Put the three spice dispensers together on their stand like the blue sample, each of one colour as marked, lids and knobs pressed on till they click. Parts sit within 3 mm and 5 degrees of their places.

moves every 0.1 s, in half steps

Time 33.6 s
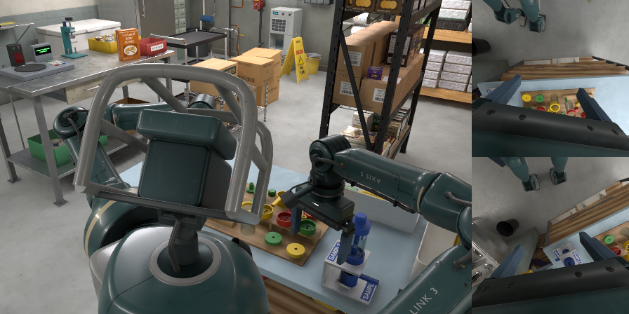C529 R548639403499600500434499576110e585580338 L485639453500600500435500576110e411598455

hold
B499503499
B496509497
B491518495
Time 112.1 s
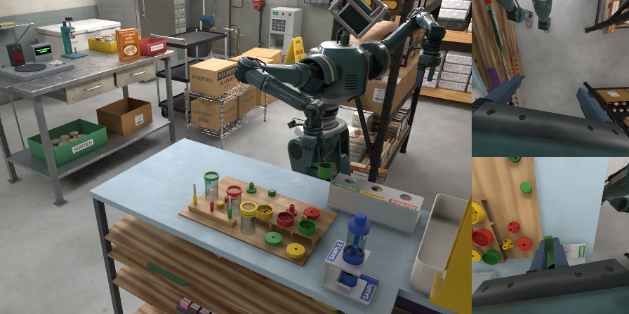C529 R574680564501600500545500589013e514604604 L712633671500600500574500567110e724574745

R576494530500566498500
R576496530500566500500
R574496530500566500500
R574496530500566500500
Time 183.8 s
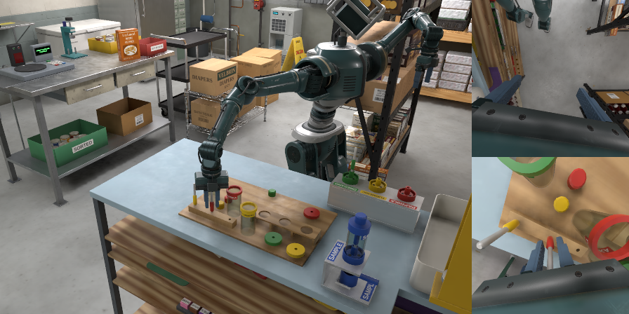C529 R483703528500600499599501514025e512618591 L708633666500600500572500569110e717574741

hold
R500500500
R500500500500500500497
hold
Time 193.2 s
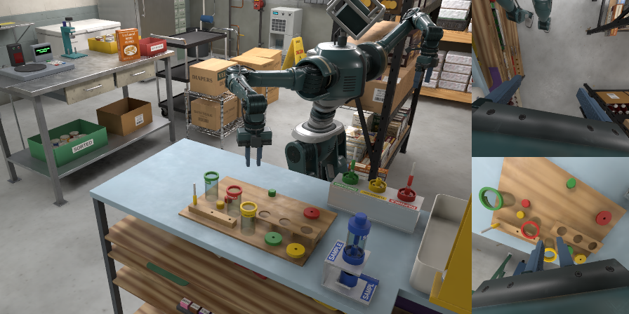C529 R515666536501600499599499512025e504612609 L708633666500600500572500569110e717574741

R390522505
R388522505
R388520505
R388520503
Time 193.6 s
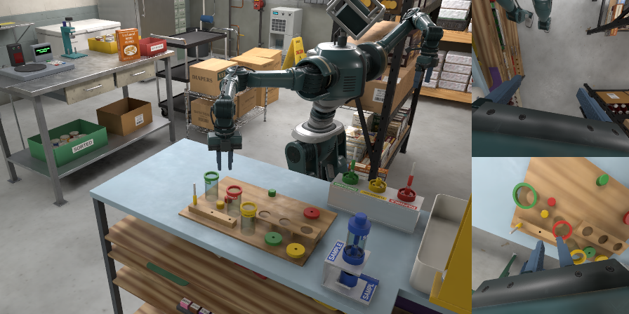C529 R491671537501600499599499512025e504613611 L708633666500600500572500569110e717574741

R390522503
R392524502498500500500
R410532501
R438542500
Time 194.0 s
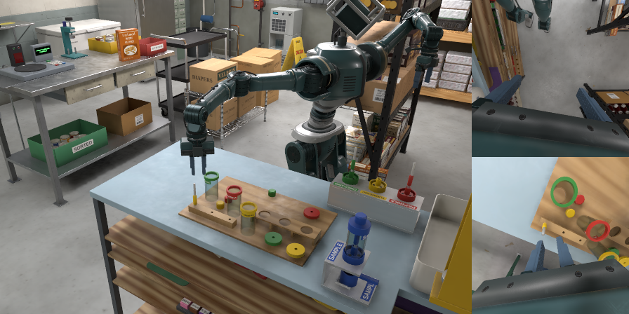C529 R470677538501600498599499512025e506616605 L708633666500600500572500569110e717574741

R466538498
R488518497
R498504500
hold
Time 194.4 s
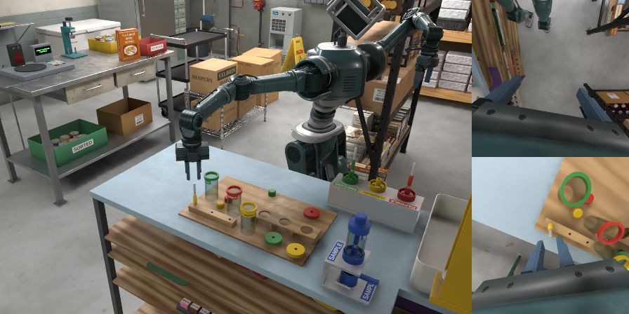C529 R467681538501600498599500512025e507618601 L708633666500600500572500569110e717574741

hold
R500512500
R502528502502500502500
R502542502
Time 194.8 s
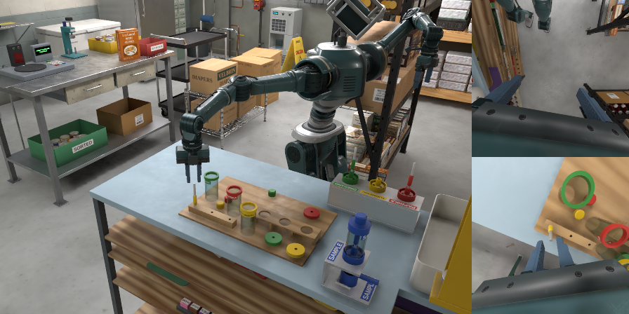C529 R467684538500600499599500512025e507619601 L708633666500600500572500569110e717574741

R502550500500500500500
R500554500
R500554500
R500554498
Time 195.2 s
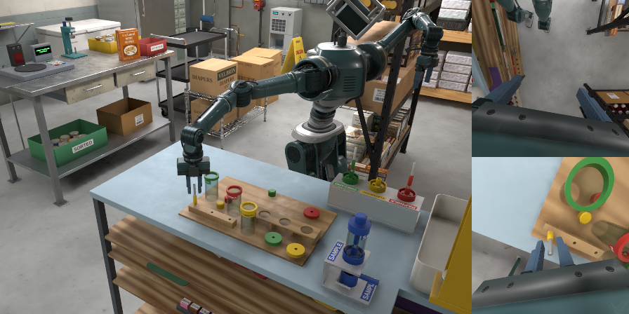C529 R467697538500600499599500512025e508624600 L708633666500600500572500569110e717574741

R500552500
R500536500
R500516500
R500504500
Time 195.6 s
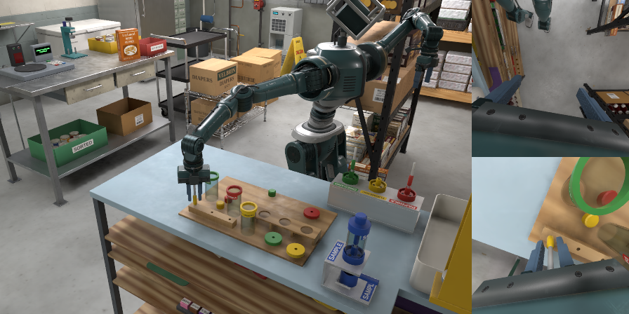C529 R467703538500600499599500512025e509628598 L708633666500600500572500569110e717574741

hold
hold
R500500500500500500497
hold
R500500500500500500497
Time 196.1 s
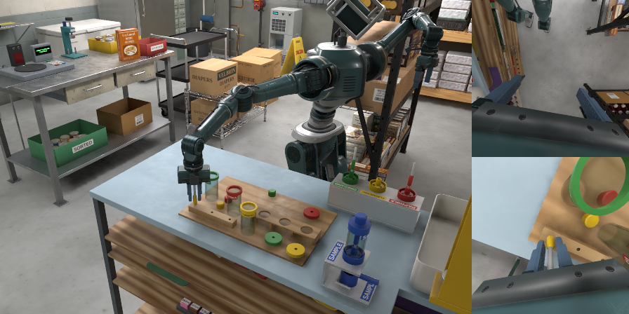C529 R467704538500600499599500512022e509628597 L708633666500600500572500569110e717574741

hold
R500500500500500500497
hold
R500500500500500500497
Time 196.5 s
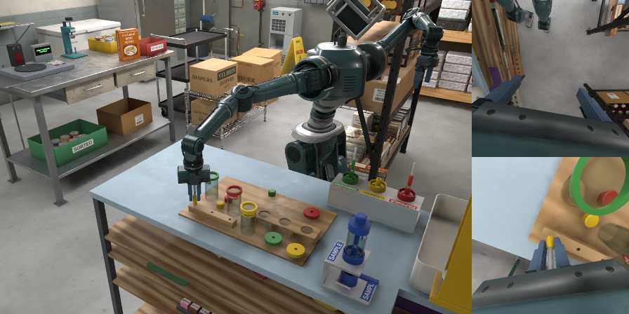C529 R467704538500600499599500512017e509628597 L708633666500600500572500569110e717574741

hold
R500500500500500500497
hold
R500494500
R500466500500500500497
